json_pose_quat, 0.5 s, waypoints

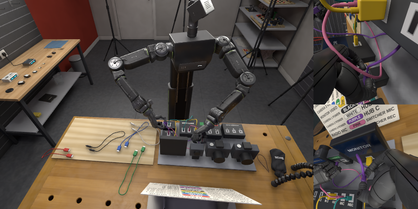R 477 -258 151, 7 92 -38, 84 -26 -48, 3, tips 15 26 91, 16 46 92, 6 37 53, -9 36 47, -18 35 43. L 596 -90 67, 72 -19 -67, 25 97 0, 11, tips 14 -23 90, 14 -56 92, 6 -37 62, -8 -34 55, -18 -33 50. Base. Camera 1132 -398 925, -73 10 -68, 16 99 -4
{"right": {"position": [0.477, -0.258, 0.151], "rotation": [0.475, -0.736, -0.383, -0.293], "gripper": 0.003, "thumb": [0.015, 0.026, 0.091], "index": [0.016, 0.046, 0.092], "middle": [0.006, 0.037, 0.053], "ring": [-0.009, 0.036, 0.047], "little": [-0.018, 0.035, 0.043]}, "left": {"position": [0.596, -0.090, 0.067], "rotation": [0.404, 0.116, 0.906, -0.050], "gripper": 0.011, "thumb": [0.014, -0.023, 0.090], "index": [0.014, -0.056, 0.092], "middle": [0.006, -0.037, 0.062], "ring": [-0.008, -0.034, 0.055], "little": [-0.018, -0.033, 0.050]}, "base": [0.000, 0.000, 0.000]}

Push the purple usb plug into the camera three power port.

{"right": {"gripper": 0.000, "thumb": [0.016, 0.038, 0.086], "index": [0.018, 0.033, 0.082], "ring": [-0.009, 0.036, 0.046], "little": [-0.018, 0.034, 0.044]}, "left": {"position": [0.595, -0.089, 0.068], "gripper": 0.001, "thumb": [0.014, -0.028, 0.090], "index": [0.015, -0.046, 0.092], "ring": [-0.009, -0.034, 0.056], "little": [-0.017, -0.033, 0.049]}}
